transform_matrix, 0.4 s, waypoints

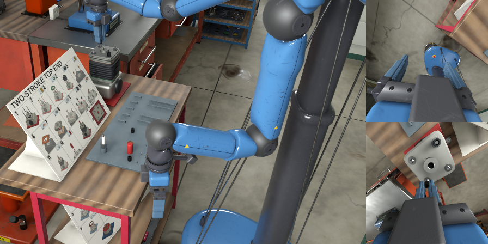R 661 -434 1030, 0 0 -100, 57 82 0, 12. L 347 347 940, 0 0 -100, 17 -99 0, 94. Base. Camera 309 1145 1775, -1 -81 -58, -100 -4 8
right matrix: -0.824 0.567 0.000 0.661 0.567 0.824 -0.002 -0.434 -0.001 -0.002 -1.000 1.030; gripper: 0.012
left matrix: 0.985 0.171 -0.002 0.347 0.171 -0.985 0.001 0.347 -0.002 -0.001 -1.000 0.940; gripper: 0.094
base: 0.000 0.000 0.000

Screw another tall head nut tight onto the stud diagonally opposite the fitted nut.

right matrix: -0.824 0.567 -0.001 0.661 0.567 0.824 -0.005 -0.433 -0.002 -0.005 -1.000 1.022; gripper: 0.000
left matrix: 0.985 0.171 -0.002 0.348 0.171 -0.985 0.001 0.347 -0.002 -0.001 -1.000 0.940
